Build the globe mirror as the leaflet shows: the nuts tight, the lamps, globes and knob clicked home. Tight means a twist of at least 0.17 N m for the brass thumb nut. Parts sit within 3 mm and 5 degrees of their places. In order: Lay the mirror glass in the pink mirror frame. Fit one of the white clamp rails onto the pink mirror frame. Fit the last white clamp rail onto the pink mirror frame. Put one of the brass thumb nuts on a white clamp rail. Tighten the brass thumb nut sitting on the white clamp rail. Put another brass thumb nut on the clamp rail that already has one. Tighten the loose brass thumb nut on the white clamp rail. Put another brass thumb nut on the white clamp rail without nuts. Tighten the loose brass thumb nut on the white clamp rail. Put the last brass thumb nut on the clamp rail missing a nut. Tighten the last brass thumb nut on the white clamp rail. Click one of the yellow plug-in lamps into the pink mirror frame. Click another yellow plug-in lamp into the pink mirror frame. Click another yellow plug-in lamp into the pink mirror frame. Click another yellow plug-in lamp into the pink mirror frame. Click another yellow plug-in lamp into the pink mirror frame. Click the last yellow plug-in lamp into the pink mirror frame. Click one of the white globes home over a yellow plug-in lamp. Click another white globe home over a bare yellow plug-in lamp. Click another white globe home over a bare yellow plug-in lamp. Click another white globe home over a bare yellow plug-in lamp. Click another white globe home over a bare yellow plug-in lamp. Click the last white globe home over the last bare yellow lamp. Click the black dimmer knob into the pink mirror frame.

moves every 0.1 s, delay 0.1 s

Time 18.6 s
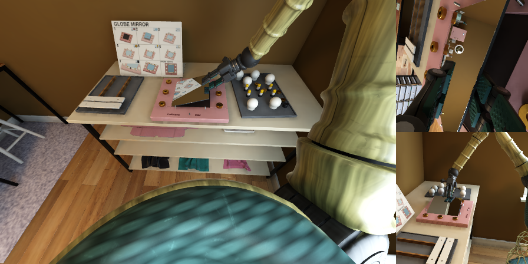C551 R509608415424565503565576498031e562474342 E481552

R498511501499500484500
R499512500500500484500
R499511500500500485500e450497495
R500510500500500486500e451499495
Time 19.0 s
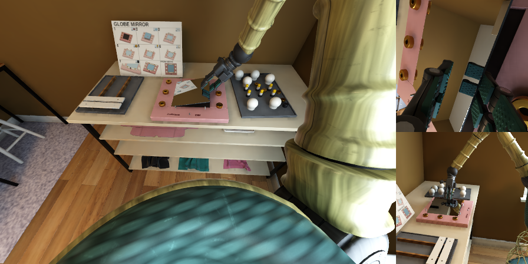C551 R509613415441581502581559497037e542472339 E481552

R500508500500500488500
R500506500500500490500
R500503500500499494500
hold
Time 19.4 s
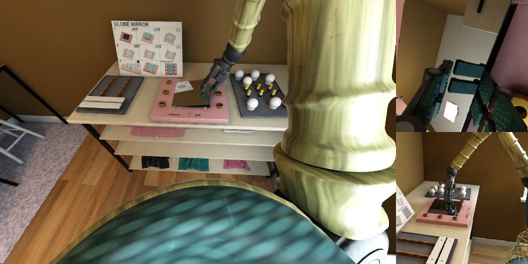C551 R510616415453588502588547497037e528472338 E481552

hold
R499501500500500496500
R499501500500500492500
R499501500500500492500
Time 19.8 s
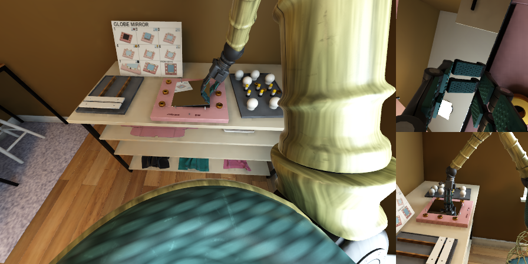C551 R510616415458591501591542497037e522473336 E481552

R500501500500500493500
R501501500500500495500
R500501500500500497500
R501501500
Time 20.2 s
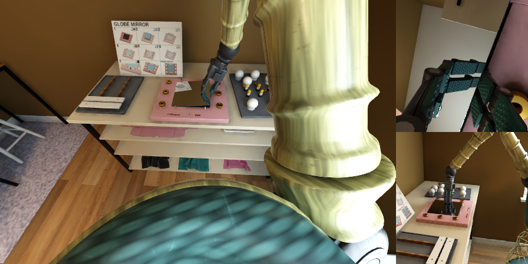C551 R510617416465594501594535496036e515473335 E481552

R502500499
R503500499
R502499500500499499500
R502495500500499496500
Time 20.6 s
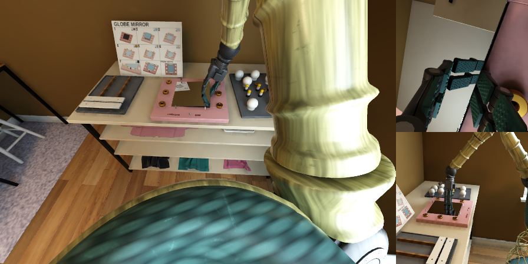C551 R511616415466594501594534497036e515473335 E481552

R502490500500500493500
R503485499500501491500
R503483499500500489500
R503486500500500489500
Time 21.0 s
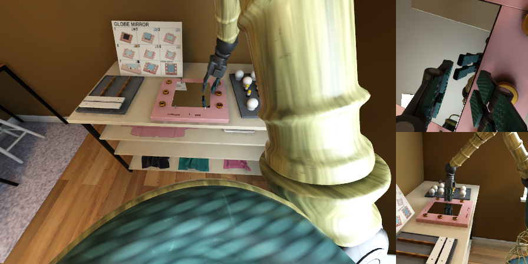C551 R512611415478598501598522497036e503473329 E481552

R502489500500500491500e478503489
hold
R501498500
hold
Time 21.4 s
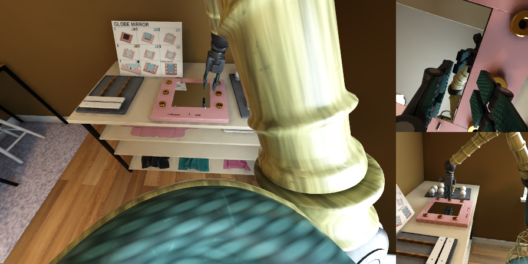C551 R513608415486599501599514496036e497474325 E481552

hold
R496490499500499500500e506494495
R490481499500497499510e511488490
R474482498500491499500e505490488
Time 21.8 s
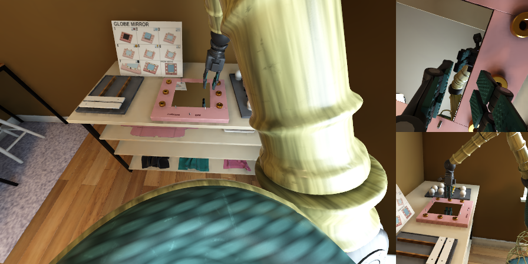C551 R511604415486599501599514499041e500471323 E481552

R458490497501486499500e504493491
R449497497501484499500e500496494
R449498497501484499500e503497498
R448499497501483499500e498501499
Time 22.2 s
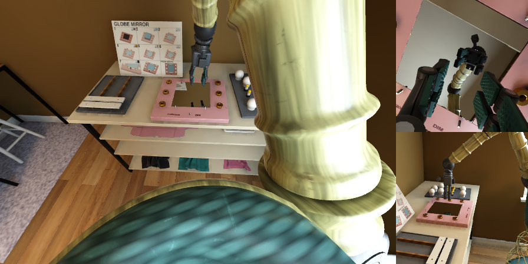C551 R491602414489599499597511521046e500469320 E481552

R448500497501483499500e498502501
R447500497501483499500e498503503
R448499497501483500500e495504503
R448500496501484500500e498505507
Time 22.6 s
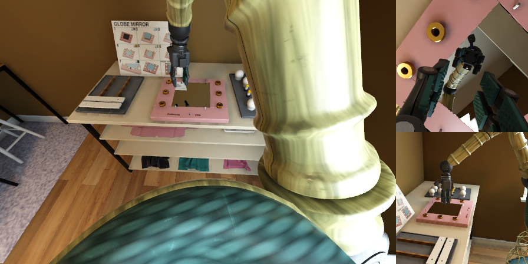C551 R469601413491600498589509545046e497471321 E481552

R447499496502484500500e495507507
R448499497502483499500e494508508
R448500497501483499500e494511511
R448500497501483500500e491512511
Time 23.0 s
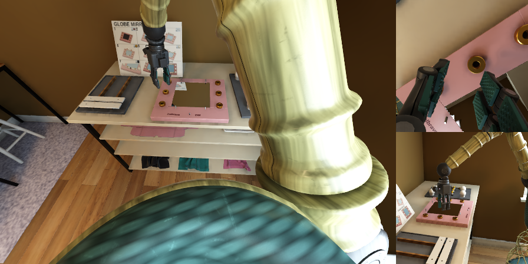C551 R449601411493600498576507564046e496473323 E481552

R449500497501483500500e493514513
R448499497501484499500e490515513
R448500497502484499500e489518514
R448500497502483499500e489519515
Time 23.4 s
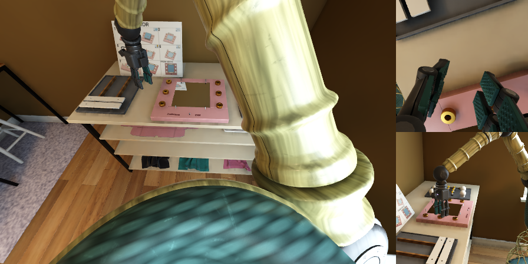C551 R423602410496600498556504583046e490482330 E481552

R448500497501483499500e490522518
R448499497501484500500e487524517
R449500497501484500500e486527517
R449500497501483499500e484530516
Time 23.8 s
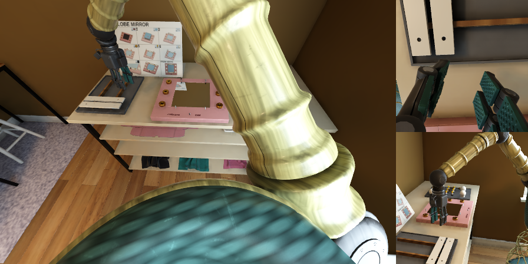C551 R400601408498600498533502594046e484493337 E481552

R449500498502483499500e482534516
R449503497502485500500e479536514
R453504497501487500500e478538512
R463506498501491500500e482534511
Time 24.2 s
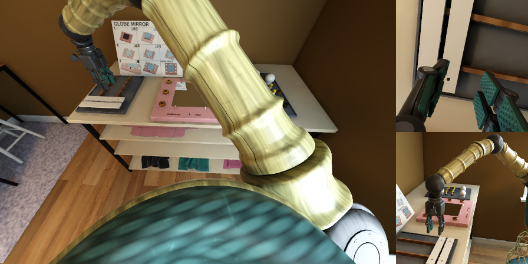C551 R379602407500600500510500599046e475508343 E481552

R474509498
R487506499500499501500
hold
hold
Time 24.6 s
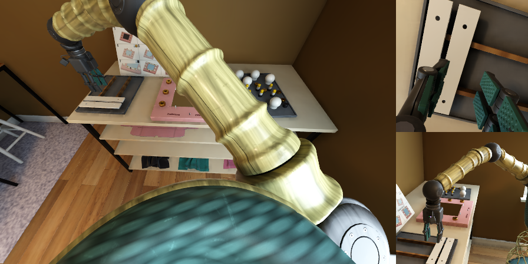C551 R371605407500600500506500600046e470516345 E481552

hold
hold
hold
R500511500e502507506
R500523500e503514512
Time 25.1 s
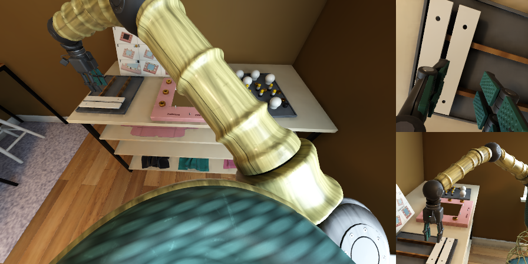C551 R371605407500600500507500600046e470515345 E481552

R499530500e501515511
R500527500e499512507
R500520498
R500514501
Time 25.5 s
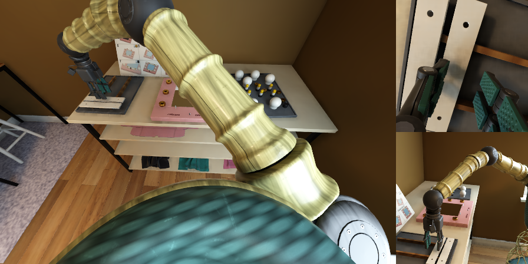C551 R371617406500600500506500600046e471521349 E481552

R501507507
R501505511
R501505508
hold
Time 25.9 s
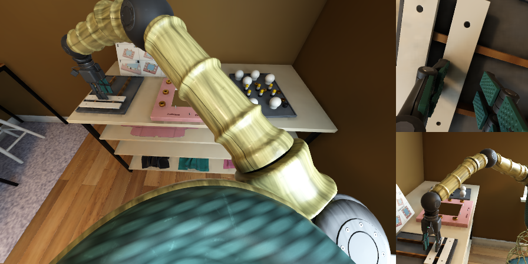C551 R371618409500600499506501600046e470525350 E481552

hold
R500499501
R500494500
R500493493
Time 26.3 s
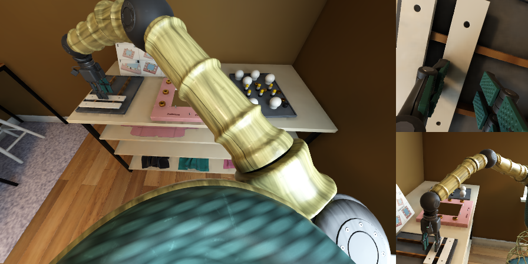C551 R372618409500600499506501600046e470525350 E481552

R501495486
R501501490
R500504497
R500506500
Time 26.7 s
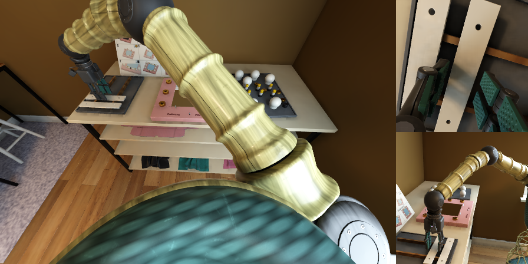C551 R372617406500600500506500600046e471521349 E481552

R500505500
R500503500
hold
R500500500500500500460
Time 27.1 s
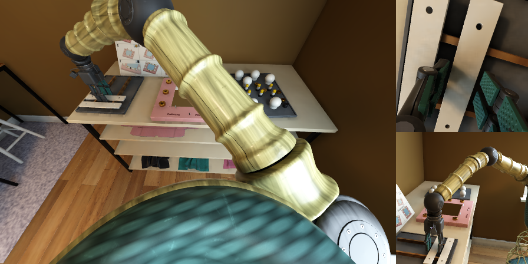C551 R372619406500600500506500600046e471522349 E481552

R500499499500500500460
R500500499500500500460
R500500500500500500490
R500498500500500500490
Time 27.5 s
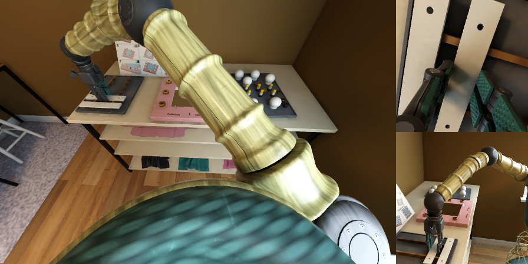C551 R372619406500600500506500600035e471522349 E481552

R500487500500500500490
R502474501
R513466505
R527468511
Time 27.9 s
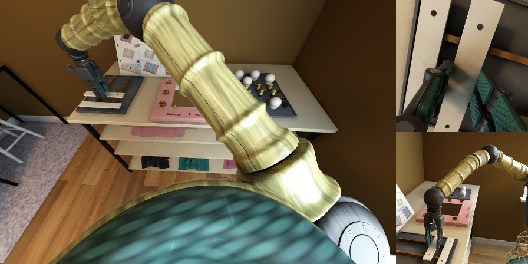C551 R374610407500600500507500600035e474516348 E481552

R540480517500499500500e532476510
R547494521e537481514
R550501522e537485515
R551500522e537486514
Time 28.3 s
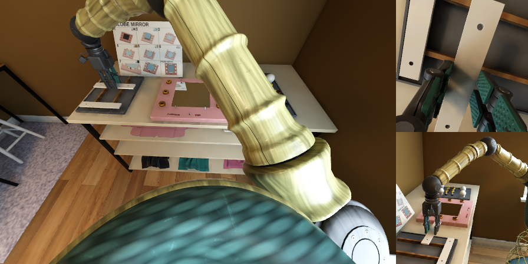C551 R393605415500600500506500600035e489507353 E481552

R550498522
R551499522
R550500522
R551500522
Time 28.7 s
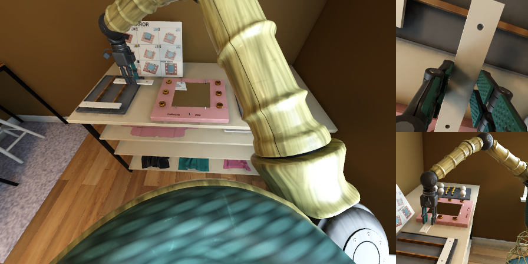C551 R415605425499600500506500600035e505502357 E481552

R551500522
R550499522500499499500
R550499522e536497509
R550499522
